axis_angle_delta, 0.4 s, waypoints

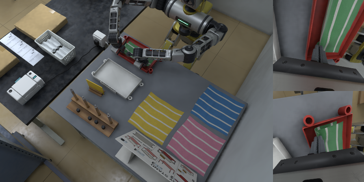R 439 -257 30, -33 -2 -94, -94 -3 33, 3. L 432 -67 29, -34 -1 -94, -94 -4 34, 2. Base. Camera 1097 405 1236, -35 -29 -89, -62 78 -1

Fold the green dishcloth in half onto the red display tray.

right position: 0.1 -0.1 -0.2; rotation: -0.47 -0.87 0.15 0.1; gripper: 0.6
left position: 0.2 0.0 -0.2; rotation: 0.98 0.20 -0.06 0.1; gripper: 0.6
base: 0.0 0.0 0.0
